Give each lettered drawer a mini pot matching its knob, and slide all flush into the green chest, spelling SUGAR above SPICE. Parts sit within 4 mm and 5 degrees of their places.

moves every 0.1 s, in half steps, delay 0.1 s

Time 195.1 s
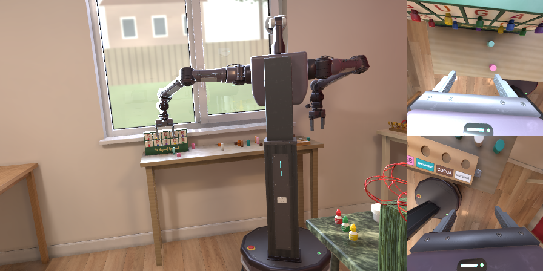C510 R686592748500600500587500549090e728491697 L431587739500600500599500514090e478489689

hold
hold
hold
hold
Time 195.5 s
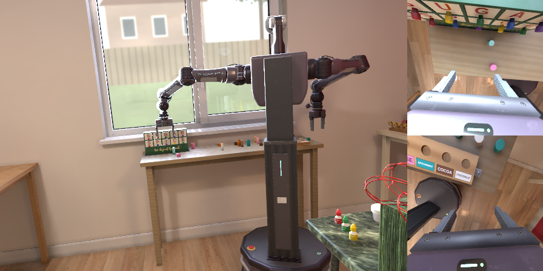C510 R686592748500600500587500549090e729491697 L431587739500600500599500514090e478489689

hold
hold
hold
hold
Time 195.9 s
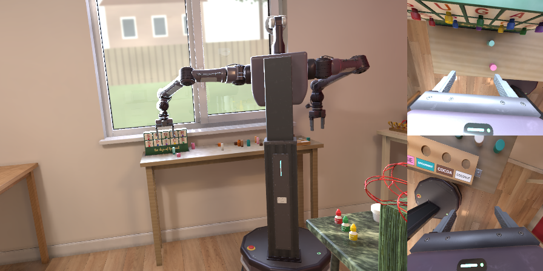C510 R686592748500600500587500549090e729491697 L431587739500600500599500514090e478489689

hold
hold
hold
hold
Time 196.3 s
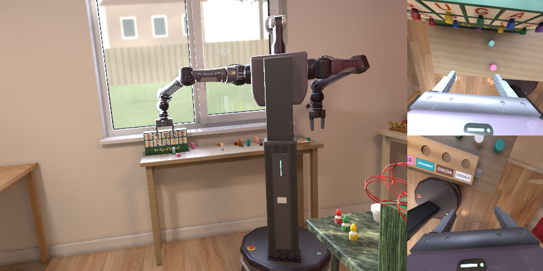C510 R686592748500600500587500549090e729491697 L431587739500600500599500514090e478489689

done
